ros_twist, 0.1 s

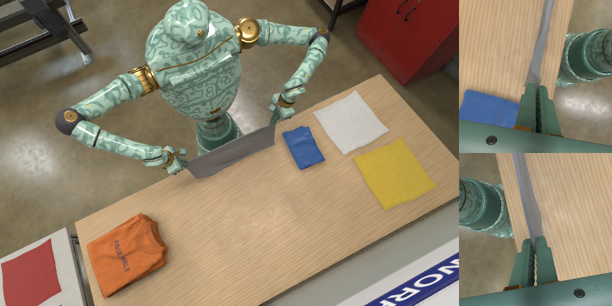R 348 -240 1112, 1 37 -93, 100 -1 1, 5. L 348 209 1111, 0 -37 -93, -100 1 0, 3. Base. Camera 812 -136 2189, -36 8 -93, 44 89 -9

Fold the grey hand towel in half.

right_twist: {linear: {x: -0.012, y: -0.042, z: 0.001}, angular: {x: 0.00, y: 0.00, z: 0.00}}
right_gripper: {position: 0.007}
left_twist: {linear: {x: -0.014, y: -0.045, z: 0.000}, angular: {x: 0.00, y: 0.00, z: 0.00}}
left_gripper: {position: 0.000}
cmd_vel: {linear: {x: 0.021, y: 0.035}, angular: {z: -0.01}}
